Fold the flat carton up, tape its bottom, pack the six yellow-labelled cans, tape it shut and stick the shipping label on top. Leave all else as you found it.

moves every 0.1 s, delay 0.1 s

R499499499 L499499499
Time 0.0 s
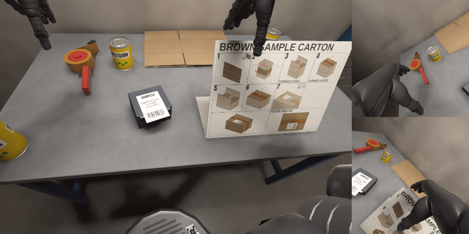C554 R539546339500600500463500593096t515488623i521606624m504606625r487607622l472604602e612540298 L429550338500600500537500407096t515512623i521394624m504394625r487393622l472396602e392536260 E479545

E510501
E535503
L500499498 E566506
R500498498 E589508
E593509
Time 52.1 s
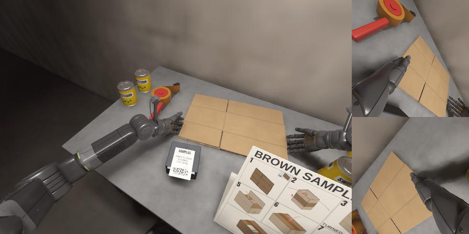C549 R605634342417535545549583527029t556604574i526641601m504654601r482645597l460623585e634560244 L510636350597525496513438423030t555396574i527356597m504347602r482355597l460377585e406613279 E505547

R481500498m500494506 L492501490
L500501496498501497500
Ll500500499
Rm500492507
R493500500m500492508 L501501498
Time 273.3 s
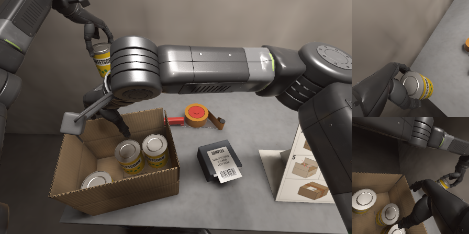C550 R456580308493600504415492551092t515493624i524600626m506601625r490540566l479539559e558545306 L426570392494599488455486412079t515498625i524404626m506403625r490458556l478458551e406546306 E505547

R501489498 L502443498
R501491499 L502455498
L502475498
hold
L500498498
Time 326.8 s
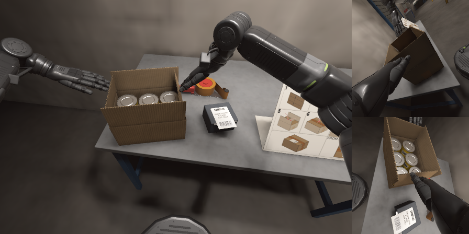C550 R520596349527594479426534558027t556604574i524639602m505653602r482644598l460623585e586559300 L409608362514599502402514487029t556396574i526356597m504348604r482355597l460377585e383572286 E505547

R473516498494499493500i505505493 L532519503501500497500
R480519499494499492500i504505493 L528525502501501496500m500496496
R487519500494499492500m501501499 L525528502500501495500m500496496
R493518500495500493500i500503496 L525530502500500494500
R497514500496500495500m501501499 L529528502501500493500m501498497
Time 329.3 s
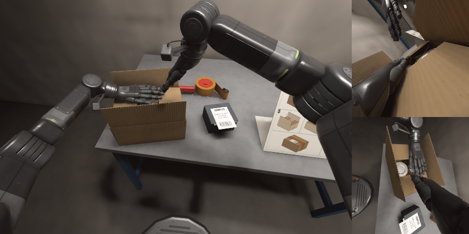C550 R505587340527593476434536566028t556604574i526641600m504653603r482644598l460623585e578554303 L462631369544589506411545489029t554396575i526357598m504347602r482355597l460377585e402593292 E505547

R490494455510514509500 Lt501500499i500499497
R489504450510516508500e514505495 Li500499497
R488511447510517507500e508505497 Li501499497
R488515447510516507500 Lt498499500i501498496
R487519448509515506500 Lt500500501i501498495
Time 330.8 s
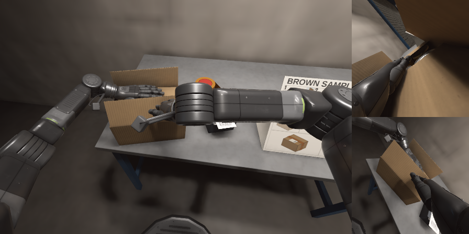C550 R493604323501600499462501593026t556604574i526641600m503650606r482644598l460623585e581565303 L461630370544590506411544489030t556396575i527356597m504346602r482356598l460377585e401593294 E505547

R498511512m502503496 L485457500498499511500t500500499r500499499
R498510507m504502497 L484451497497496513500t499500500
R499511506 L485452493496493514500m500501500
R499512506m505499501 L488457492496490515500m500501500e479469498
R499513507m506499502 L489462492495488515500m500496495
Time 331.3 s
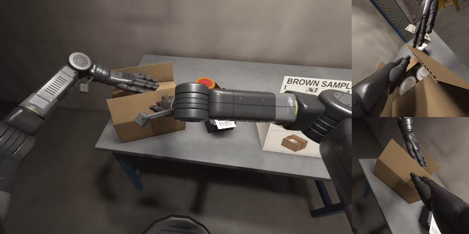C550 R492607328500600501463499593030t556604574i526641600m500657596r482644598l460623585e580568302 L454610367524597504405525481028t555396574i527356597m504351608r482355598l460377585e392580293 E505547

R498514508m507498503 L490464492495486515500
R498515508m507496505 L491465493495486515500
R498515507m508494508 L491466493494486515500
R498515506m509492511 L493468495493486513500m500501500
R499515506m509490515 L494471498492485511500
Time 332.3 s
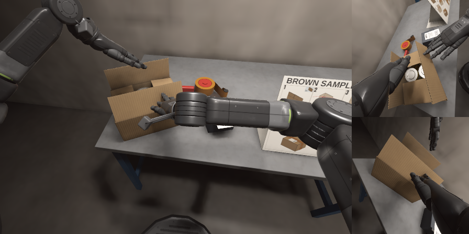C550 R491613332498600506464494593033t556604574i526641600m502664586r482644598l460623585e581572301 L448583363489597479424478438028t555396574i527356597m504350607r482355598l460377585e395559302 E505547

R498518504m511479526 L505493511488483503500
R498519503m511477527 L505493512488483503500
R498519503m510476528 L504493512488483503500
R499515504m505477522 L504492511488484503500
R500513503m504481514 L505491510488484503500
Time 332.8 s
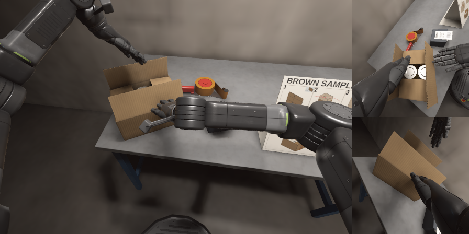C550 R491616332498600505464495593027t556604574i526641600m511651604r482644598l460623585e580573301 L450579366493591459443463426028t555396574i527356597m504350606r482355598l460377585e403554307 E505547

R500513502m502486509 L505492509488484503500
R499509503i500502497m500503498 L505492509488484503500
R500507502m494512492r501504496 L504493506491487502500
Rm495516487 L503497504495493501500
Ri500503496m492513489r501505495 L500500502
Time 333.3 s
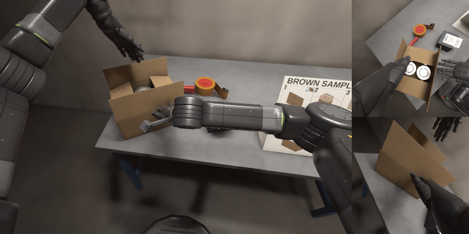C550 R491620332501600501463499593021t556604574i526640601m511640614r482642600l460623585e579575301 L453575369504581441467445423028t555396574i527356597m504350606r482355598l460377585e416548312 E505547

Rm496512489
Rm495512489r501503497
Rm495511488
Rm494512487r500502498
Rm494513484 L499500500
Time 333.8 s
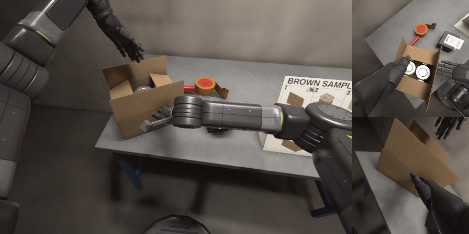C550 R491621332501600498462502593024t555604574i526641601m507646611r482647596l460623585e579575300 L453575369504580440467445423028t555396574i527356597m504350606r482355598l460377585e416548312 E505547

R500499504r500499500 L499501500
Rm495513483
Rm495512483
Rm496512484r500501498
Rm497512483r500501498
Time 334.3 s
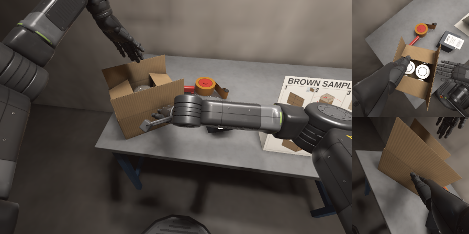C550 R492622332502600497462504592026t555604574i526641601m503649607r483644599l460623585e579575300 L453575369504580440467445424028t555396574i527356597m504350606r482355598l460377585e416548311 E505547

R501495500m497512483e501495501 L500497499
R505487493m498511483e506491500 L500490500
R509478485501500501500m498511483e511488499 L500481500502501499500
R511475483501497501500m500507487 L500474500508506497500e494487497
R511478486500494500500m502499501 L499473501514512493500
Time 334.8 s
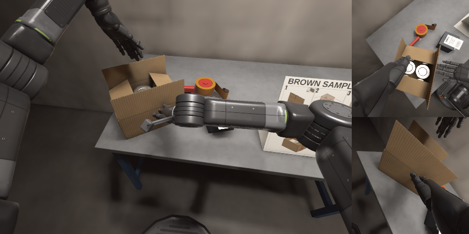C550 R493618329502600497462503592030t555604574i526641601m501658596r483642601l460623585e582572299 L453572369504580441466445423028t555396574i527356597m504350606r482355598l460377585e417546311 E505547

R511480494500493500500m503494508 L498482502519516491500
R509483499500492500500m503494509 L497495503522518489500
R508486502500492500500 L496509504522519489500
R508485503500491500500m501498503 L496516505522519489500
R508485502500491500500 L496522504522518489500
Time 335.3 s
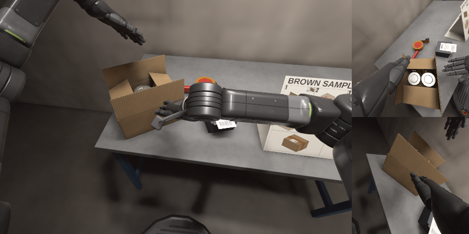C550 R498609327502600498450503587028t555604574i526641601m504654601r483642601l460623585e589566298 L452568373505595470438480425028t555396574i527356597m504350606r482355598l460377585e403551305 E505547

R509485502500491500500 L496528504522518489500
R509485501500492500500 L496537504522519489500
R509485502500492500500 L497545504521519489500e481539480
R508489502500493500500 L498554504519516489500e485540480
R506493502500494500500 L500557504516512490500
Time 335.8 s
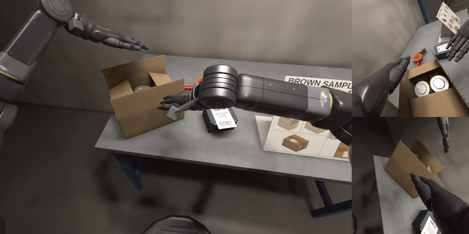C550 R502602328502600498439503579028t555604574i526641601m505654602r483642601l460623585e594563296 L450583376517599500418514445028t555396574i527356597m504350606r482355598l460377585e394566298 E505547

R504497502 L504557504512507491500
R501501501 L507552504508503492500
R500504501 L509548503505501492500
R500505500 L509546502504501493500
R500503501 L507541502503500494500
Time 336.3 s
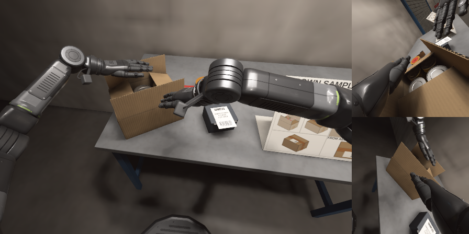C550 R503602329503600498435503576028t555604574i526641601m505654602r483642601l460623585e595563295 L453611379534593516417538460028t555396574i527356597m504350606r482355598l460377585e394586291 E505547

R500501502 L506536501502500495500
R499499502 L504529501502500496500
R499498502 L503525500502500497500
R499498502 L502524499501500498500m500498496e508509498
R500498503 L502524499501500498500t502500500m500498496e507508499
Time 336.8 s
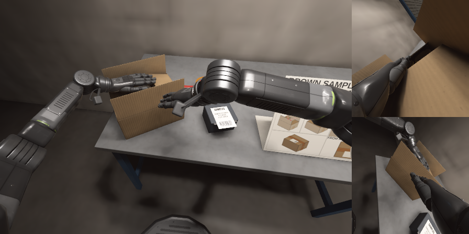C550 R502602330503600498435503576028t555604574i526641601m505654602r483642601l460623585e594563296 L455626381541589520420546461029t555396574i527356597m504349605r482355598l460377585e399594289 E505547

L502516499m500498496e506506500
L501509499t499500500m500498496
Lt498500501m501498496
L501501499m501498496
Lt499500501m501499496
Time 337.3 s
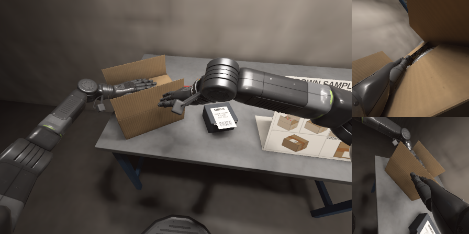C550 R502602332503600498435503576028t555604574i526641601m505654602r483642601l460623585e594563296 L455632381543588521421548462030t555396574i527356597m504347603r482355598l460377585e401597289 E505547

Lm500499496
Li500503503m500499497
R500499499 Lt500500499i500503503m499500500
Li500502502m500501502
Li500500499m500502503
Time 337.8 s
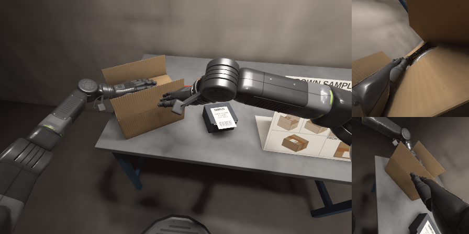C550 R502602332503600498435503576028t555604574i526641601m505654602r483642601l460623585e594563296 L455632381543588521421548462030t554396575i527356597m505345599r482355597l460377585e401597289 E505547

Lt502500500m500501502
Lt503501500m500500501
Lt502500500i500501501m500501502
R499498501 L500501499i500500501m500501501r500501501
R497497506 L500502499t499500500
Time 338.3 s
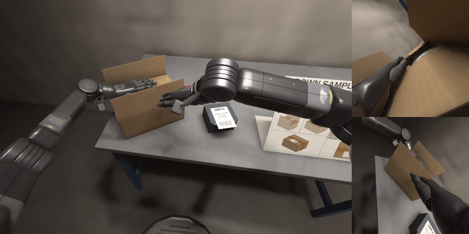C550 R502602331503600498435503576028t555604574i526641601m505654602r483642601l460623585e593563296 L455632381543588521421548462030t556396574i527356595m504346602r482355597l460377585e401597289 E505547

R496496509 L500503499i500501502
R495496511
R496497509 L501503498t499500501i500502502m500501502r500502502
Lt501501501
hold
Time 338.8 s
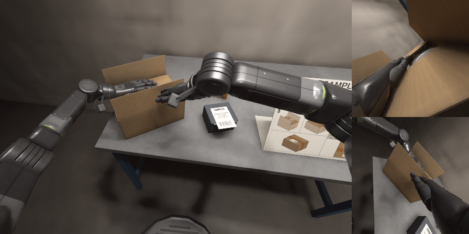C550 R500601336503600498435504576028t555604574i526641601m505654602r483642601l460623585e590562298 L455633381543588521421548462030t554396574i527356596m504346601r482355597l460377585e401597289 E505547

L500501499t500499500m500500501
Lt499499500m500500499
Lt500500499m500501500r501501501
Lt501501500
R500499502 Lt501501500
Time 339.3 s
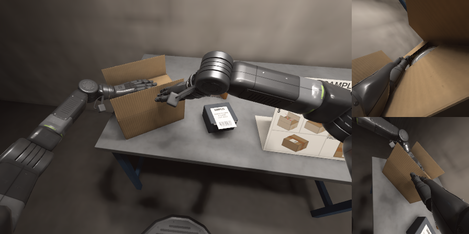C550 R499601336503600498435503576028t555604574i526641601m505654602r483642601l460623585e590562298 L455633381543588521421548462029t555396575i527357597m504347603r482356598l460377585e401597289 E505547

R499499504 Lt500499500r500499500
R498500505 Lt500499500i500500499
R498500505m500501499 Lm499499498
R498500505 Lt500501500r499499499
R498500505m500501498 Lt501501500i500499500m500499497r499498498
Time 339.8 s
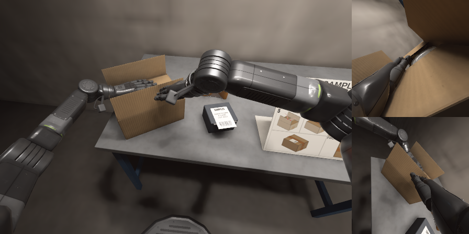C550 R499602338503600498435503576028t555604574i526641601m505653603r483642601l460623585e589563299 L455633381543588521421548462029t555396574i527357597m504347603r483355598l460377585e401597289 E505547

R497500505m499500500 Lt501501500i500500501m500499497
R497500505m499500499 Lt500499500i500500501m500499497
R497500505m499501498 Lt501500500m499498496
R498501505 Lt500500499m499497494
R498501505e497497502 Lt500501500m500497493
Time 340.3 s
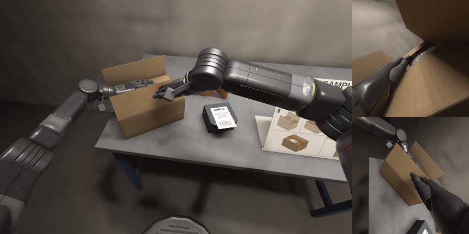C550 R497602341502600498435503576027t555604574i526641600m504651604r483642601l460623585e587563300 L455633381543588521421548462030t556396574i527356597m504347603r482354597l460377585e401597289 E505547

R498502506m500501498 Li500499499m500497494
R498501506m500501499 Lm500497495r500501500
R498502505 Lt500499500i500500499m500501502
R498502505499500500500 Lt499499500i500501501
R498503505m499503497 Lt496498500i500500499m500504506r500501500
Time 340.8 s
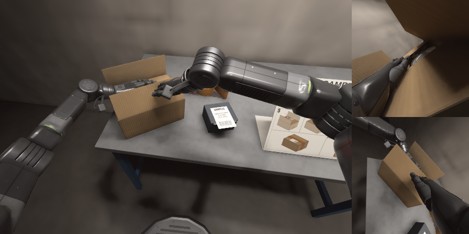C550 R496602343502600499435502576026t555604574i526641600m505650605r483642601l460623585e586562300 L455633381543588521421548462033t555397574i527355596m504343596r482355598l460377585e401597289 E505547

R497503506m499504497 Lt495499500i500500499m500502503r501499498
R497503505m498504496 Lt496499500r501499498
R498502504m498506494 Lt499500500r501499497
Rm498505495 Lr500499497
Rm498506493 Lr500499496
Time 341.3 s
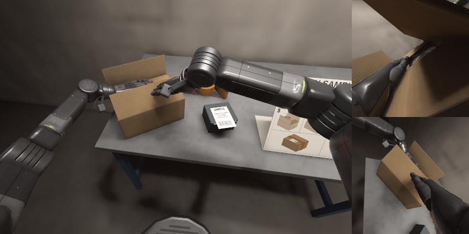C550 R495604346502600498435503576027t555604574i526641600m505651605r483642601l460623585e584563301 L455633381543588521421548462028t551395574i527358598m504346602r483356599l460377585e401597289 E505547

Rm498504495 Li500498497r500498495
Rm498504494 Lr500496494
R499502504m498506493 L499497498499500501500i500498496r500499499
R497506509499500499500m498506492 L497491498499500503500i501498496r500502503
R496507511m498507491 L493479498498500506500i501498495r500502504
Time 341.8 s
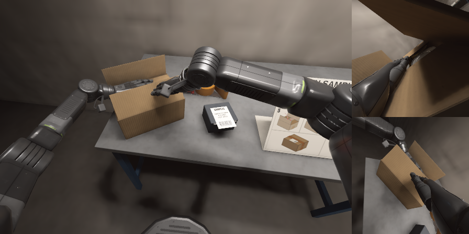C550 R495604346502600498435503576028t555604574i526641600m505653603r483642601l460623585e583563301 L455632381543588520421547461028t551395574i526357597m504346602r482353595l460377585e400596289 E505547

R497506508 L488466498496500509500t500500501i501497494
R499504505 L486453496495499511500t502500501i500497495
R499505503m498503496 L487449493493497512500t503501500i500501501r500500499
R499506503 L490451491492493513500t503501500r500501500e481463503
R499508504 L492456490491489513500t502501500i500503505
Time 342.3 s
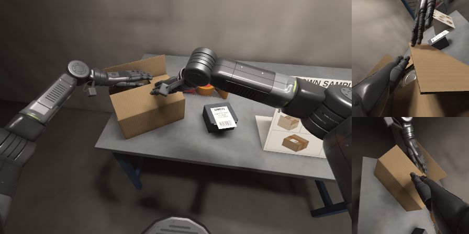C550 R493607350502600498435503576030t555604574i526641600m504657597r483642601l460623585e581564302 L449615379527595514415530456031t555396575i527355593m504346602r483355598l460377585e392582291 E505547

R498509505m499501498 L494460488490487513500t502500500r500501500
R498509505m499500500 L496463488490487512500t502500500r500501500
R498509505 L496463488490487512500t500500499r500497496
R499509505 L496464488491486512500t500500499
R499509504m499499502r499502497 L497467490490486511500t499500500
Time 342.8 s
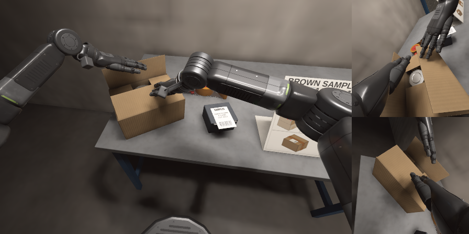C550 R492611352502600498435503576030t555604574i526641600m504658596r483642601l460623585e579567302 L445597373504600501424504436030t556396574i527357597m504346602r483360603l460377585e388568293 E505547

R499509504m499498503r499503496 L498470494489485509500r499496495
R499509503498500499500m499497504 L500476499488485507500
R500509502m499497504r499504495 L502481504488484504500
R501508501m500496505r499504494 L503487507487484501500
R501508500m500496505r499504494 L504489508488484499500
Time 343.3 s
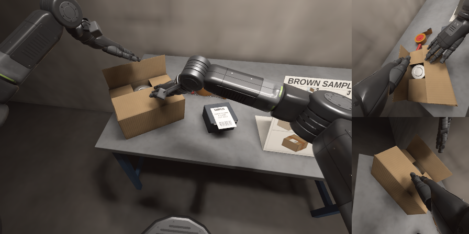C550 R491614354502600498434503575030t555604574i526641600m504657598r483643600l460623585e577568302 L444585371495598481443482420030t555396574i527357597m504346602r483358602l460377585e395559300 E505547

R501508500r499503494 L504490509488484499500
R501509499m500495506r499503494 L504490509488484499500
R501509499r499503494 L504490509488483499500
R501509499m500494507r499503495 L503490509488483499500
R501508499r500501498 L503490509488483500500
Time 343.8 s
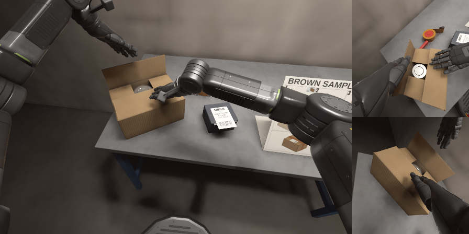C550 R491617355502600498435502576029t555604574i526641600m504656599r482644598l460623585e577570302 L445580375506592461467465413030t555396574i527357597m504346602r482358601l460377585e406553307 E505547

R501508499m500493507 L503491508488484500500
R501509499m500493508 L504490508488484499500
R501509499m500492508r500502498 L503490508489484499500
R502508498i500501498 L503492506491487500500
Ri501502497r500503496 L502496503495493500500
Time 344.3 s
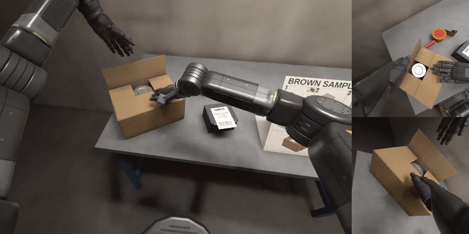C550 R490620355502600498435502576028t555604574i526641600m504654601r482644599l460623585e576571301 L447576379521582446490447416030t555396574i527357597m504346602r482358601l460377585e420545312 E505547

R502504497i501503496m500493508r500503496
Rm499492509
Ri500503495r500502497
Ri500503495r500502497
Ri500501498
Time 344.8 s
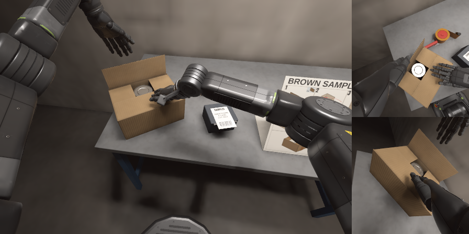C550 R490620355501600499434502576029t555604574i526642599m504654601r483644599l460623585e576572301 L447575380523580445493445417030t555396574i527357597m504346602r482358601l460377585e422545312 E505547

Rr500502498 L501498498
Ri500500499m500492509 L502498498
Ri500502497r500502497
Rm500492508
Ri501503496r500499500 L501499498
Ri501503495r500499501
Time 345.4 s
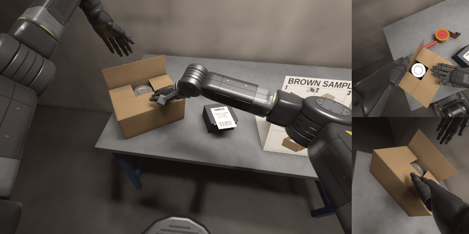C550 R490620355501600499434502575028t555604574i526641601m504654602r482646596l460623585e576572301 L447575380523580445493445417030t555396574i527357597m504346602r482358601l460377585e422545312 E505547

Ri501503495 L501502498
Ri501503495m500492508 L502517498
Ri500504495 L503532495
Ri500503496 L505532486502502501500e472526493
Rm500491509 L508519475504504502500r500501500
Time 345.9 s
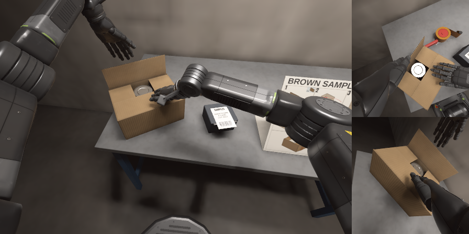C550 R490620355501600499434502575029t555604574i527643598m504654601r483645597l460623585e576572301 L448583379522580445493445417030t555396574i527357597m504346602r482358601l460377585e416552311 E505547

L510512467507505501500i500499499r500497496
L510512465510506500500i500500499
L508517466512507501500i500501501
L508520468513508502500i501504505
Rm500491509 L507524471513509502500i501506508
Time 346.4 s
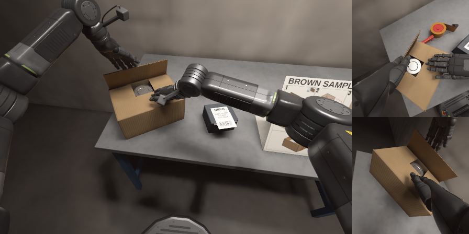C550 R490620355501600499434502576028t555604574i527642599m504653602r483645597l460623585e577572301 L451592365516589457487459410033t555396574i526351589m504346601r483358601l460377585e396562300 E505547

L506527473513509502500i501507509
L504531476514509503500i501508510m501502502r500501500
L503533480514509504500i501507508m502502502r500497496
L501535484514510505500i501508508m502502503r500498497
L500535488513509506500i501508508m502502503
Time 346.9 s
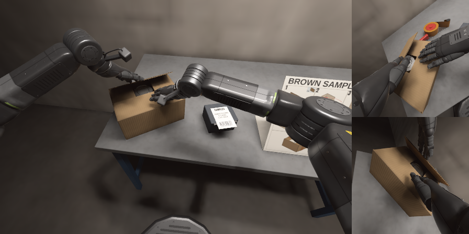C550 R490620355501600499434502576028t555604574i527642599m504653602r483645597l460623585e576572302 L452606355506598479476482405031t555396574i527355595m504346601r483359602l460377585e385570289 E505547

L499532491511508506500i500507507r500497496
Rm501491510 L499529494509507506500i499503504m502502501r500496494e493507489
L499522497506505505500r499496493
L499517498503504504500i499501501m502502502r499496493
L499514499502504504500i499500501m502503504r500497494
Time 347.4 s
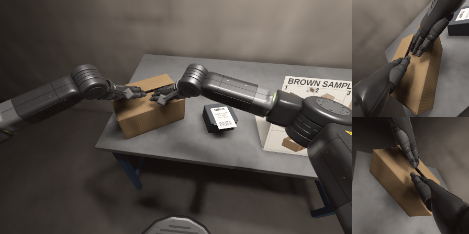C550 R491620356501600499435502576028t555604574i527642599m504653602r483645597l460623585e576572302 L451618353497600497467496406029t555396574i527360601m504344599r483357600l460377585e382574284 E505547

Rm501492508 L499512500501503504500i499499500r500497494
Rm501491509 L500509500500502503500i500498498m503505506r500498494
Rm500493508 L500507500i500501500m503506507r500497493
Rm501492508 Li501500500m504506507r500499498
Rm501493507 L501504500497501502500m504507507r500502503
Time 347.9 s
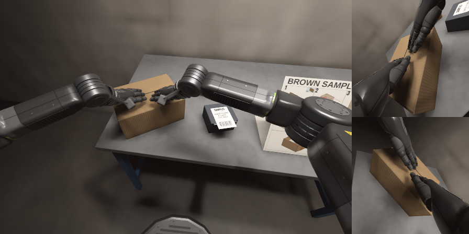C550 R491620356501600499435502576029t555604574i527642599m504654602r483645597l460623585e576572302 L451622354494600502464500407031t555396574i526357597m503344598r482354593l460377585e381575283 E505547

Li500500501m504507508r500504506
R502493497m500492508 L501492500496500501500i501500500r500502503
R502474497m500491509e499482504 L501472500495499500500i500501500
R501456497e500473505 L502453501494498498500m504507508
R501448497m500495505e499470505 L502444500494497497500i500499498m502506507
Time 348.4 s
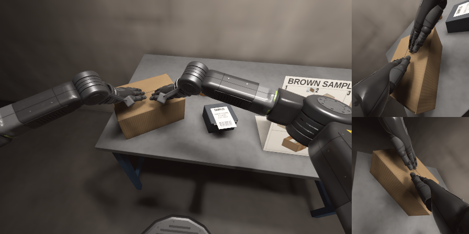C550 R491617355502600498435503576027t555604574i527642599m505650605r483645597l460623585e577570302 L451618353495600500465498406030t555396574i527357598m505346601r482355597l460377585e381574283 E505547

R500447497m500496504e497473504 L502443500494497496500
R500445498m500500499e495472504 L502442500495497496500m501503503
R500447497m500507493e495472503 L503442500495497496500m498498497
R501447498500501500500m499509491e495472502 L502443500495497496500m497495494
R501458498e496477501 L502454500496498497500
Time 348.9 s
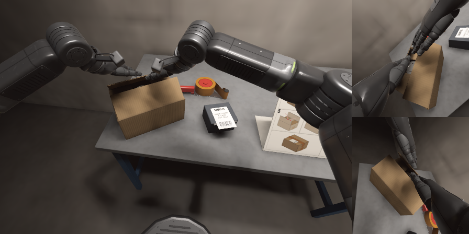C550 R491589354503600497435504576026t555604574i527642599m505649607r483645597l460623585e575553304 L452588353503599490470492405026t555396574i527359600m506351607r482355597l460377585e384562290 E505547

R501476498 L502474500m499497497
Rm500501499
L501499499
hold
Ri500501498
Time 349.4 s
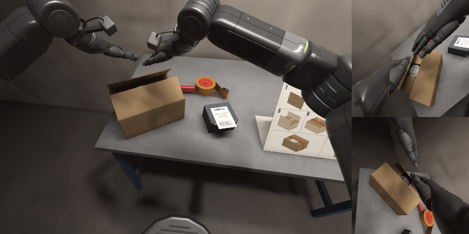C550 R490580354503600497435504576029t555604574i527642599m504653602r483645597l460623585e575549304 L452579353505599488471490405028t555396574i527359600m505347602r482355597l460377585e385559291 E505547

Rt514491503i499498501m500499501
R501499499t530463517i497496503m500494504r501498502l501500500
Rt523429533i496492505m500489505r502496503l503501499
Rt489403539i496495502m500484504r504490506l506502499
Rt443397521m500486501r504491504l508502498
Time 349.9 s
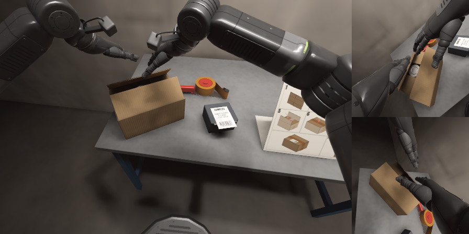C550 R490580354503600497435504576067t584557598i523634606m504644607r484642600l462623585e575549304 L452579353505599488471490405028t555396574i527359600m505347602r482355597l460377585e385559291 E505547

Rt439428504i499497500
Rt454461492m500494500r501496501
Rt481483491r500497501
Rt492492493r500497501
B503502499
